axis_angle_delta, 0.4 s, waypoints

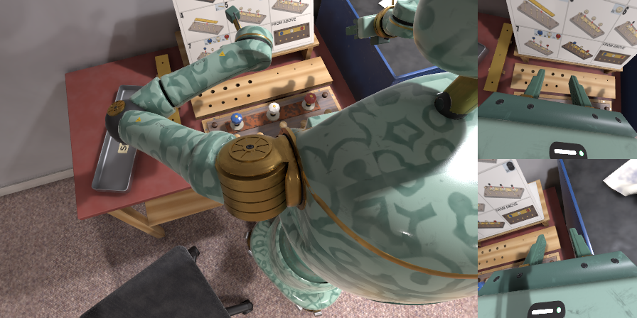R 478 -165 232, 66 0 -75, 0 -100 -1, 48. L 474 173 229, 65 0 -76, -1 -100 -1, 48. Base. Camera -84 283 865, 38 -6 -92, -22 -98 -3

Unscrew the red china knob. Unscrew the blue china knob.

right position: -5.7 9.1 -7.1; rotation: 0.03 0.99 -0.10 27.7
left position: -6.9 2.3 -7.0; rotation: 0.03 0.99 -0.10 27.2
base: 0.0 0.0 0.0
